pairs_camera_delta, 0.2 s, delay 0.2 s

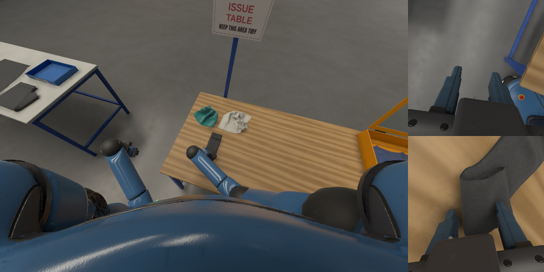R 20 144 922, 35 25 90, 75 -65 -11, 56. L -403 89 763, -15 18 97, 97 24 11, 42. Base. Head 0 60. Camera 898, 0 -50 -87

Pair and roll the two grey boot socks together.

R: position x=+4 y=+0 z=+5 rotation rx=+0.0 ry=+0.3 rz=-0.2 grip=-11 | L: position x=+0 y=+0 z=+0 | base forward=+0 left=+0 turn_left=+0.0 | head pan=+0.1 tilt=-0.1
